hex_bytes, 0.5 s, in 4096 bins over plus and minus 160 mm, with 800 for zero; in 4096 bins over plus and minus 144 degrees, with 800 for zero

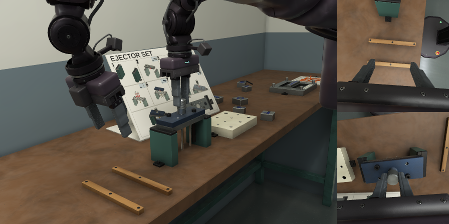R 26 221 842, 0 100 0, -67 0 -75, 24. L -126 212 619, 21 94 26, 76 0 -65, 75. Base. Camera 375, -1 29 96, 100 4 0

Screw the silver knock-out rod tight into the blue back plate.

7FE8017FD7FC7FD7E7A6580080080080080080051A800800800
